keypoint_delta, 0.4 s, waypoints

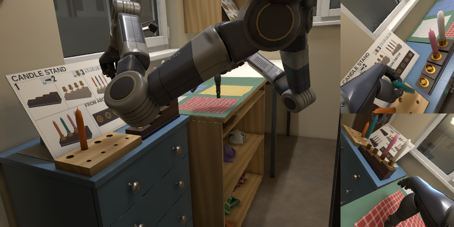R 135 279 1206, -31 95 0, -95 -31 1, 96, tips 15 -12 123, 21 106 124, 4 106 125, -13 107 122, -28 104 102. L -172 158 898, -1 100 0, 59 0 -80, 12, tips 15 -31 124, 24 -60 126, 6 -58 125, -10 -43 56, -22 -42 50. Base. Camera 1121, -2 29 96, 100 8 0

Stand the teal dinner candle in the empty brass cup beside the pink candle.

R500500500 L550485580492500509507500490t502483495i498512496m500505498r500500500l501500500 B500500500
